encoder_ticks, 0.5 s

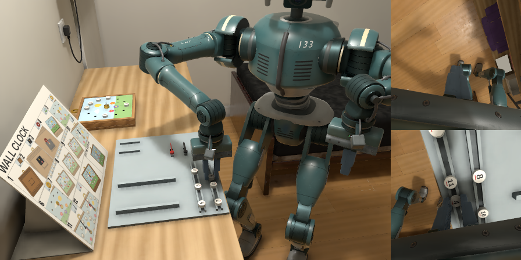R joints 93 27 -105 96 -88 77 31, 460 -89 31, -1 0 -100, 60 -80 0, 18. L joints 96 59 -86 111 97 -97 -132, 421 260 148, -1 0 -100, -8 -100 0, 0. Torso joints 321. Base. Camera 1197 288 690, -74 -43 -52, -48 87 -3
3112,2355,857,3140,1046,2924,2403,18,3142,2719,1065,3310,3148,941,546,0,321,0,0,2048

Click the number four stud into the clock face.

3141,2371,874,3162,1069,2952,2404,0,3142,2719,1065,3310,3148,941,546,0,321,0,0,2048
